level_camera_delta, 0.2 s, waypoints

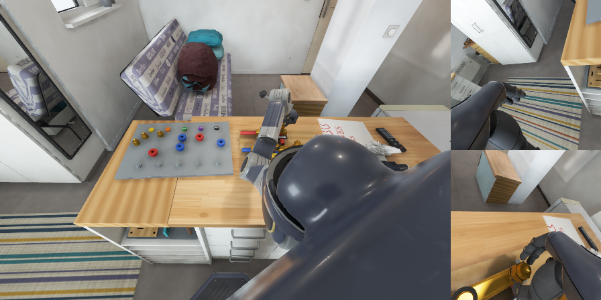R 284 559 668, 0 100 0, 76 0 65, 38, tips 15 20 124, 24 73 125, 6 73 125, -10 39 64, -22 39 59. L -508 485 -36, 0 100 0, 71 0 -71, 96, tips 15 12 123, 21 -106 124, 4 -106 125, -13 -107 122, -28 -104 102. Base. Head -45 48. Camera 1550, 0 74 67, 100 0 0

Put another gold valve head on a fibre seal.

R499477500500499500501t500499500i501500500m500500500r500501501l501500500 L500500500 B500500500
